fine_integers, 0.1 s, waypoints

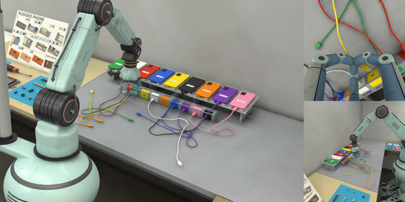R 469 27 62, -12 0 -99, 99 12 -12, 1, tips 0 -9 131, 7 3 132, -7 3 132. Base. Camera -874 -842 1019, 74 41 -53, 48 -87 0
46868,2709,6205,-20210,-22820,1163,55,0,-943,13124,693,295,13171,-723,307,13193,0,0,0

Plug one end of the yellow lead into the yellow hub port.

48333,1094,4101,-21381,-21758,1419,0,0,-760,13019,290,196,12947,-230,114,12882,11,43,0
